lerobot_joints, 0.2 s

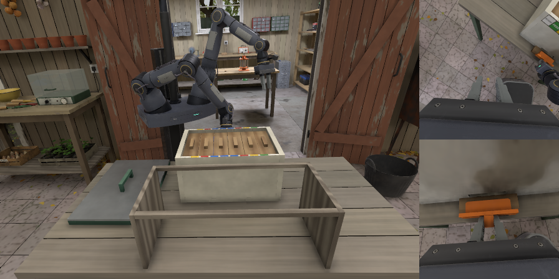R joints -38 84 7 81 -81 55 137, 475 97 57, 48 -29 -83, -51 -86 0, 19. L joints -24 7 -54 106 -6 47 -28, 406 412 340, 26 0 -97, 0 -100 0, 28. Torso joints 558. Base. Camera 1404 -474 639, -81 41 -43, 47 88 -5
{"right_j1.pos": -38.1, "right_j2.pos": 83.6, "right_j3.pos": 7.2, "right_j4.pos": 81.0, "right_j5.pos": -81.1, "right_j6.pos": 55.2, "right_j7.pos": 136.8, "right_grip.pos": 17, "left_j1.pos": -23.7, "left_j2.pos": 6.9, "left_j3.pos": -53.7, "left_j4.pos": 105.8, "left_j5.pos": -5.6, "left_j6.pos": 47.3, "left_j7.pos": -28.4, "left_grip.pos": 25, "t1.pos": 558.1, "forward.pos": 0.0, "left.pos": 0.0, "turn_left.pos": 0.0}

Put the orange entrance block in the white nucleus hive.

{"right_j1.pos": -37.4, "right_j2.pos": 84.9, "right_j3.pos": 6.6, "right_j4.pos": 79.3, "right_j5.pos": -81.6, "right_j6.pos": 54.3, "right_j7.pos": 136.3, "right_grip.pos": 0, "left_j1.pos": -23.7, "left_j2.pos": 6.9, "left_j3.pos": -53.7, "left_j4.pos": 105.8, "left_j5.pos": -5.6, "left_j6.pos": 47.3, "left_j7.pos": -28.4, "left_grip.pos": 25, "t1.pos": 558.2, "forward.pos": 0.0, "left.pos": 0.0, "turn_left.pos": 0.0}
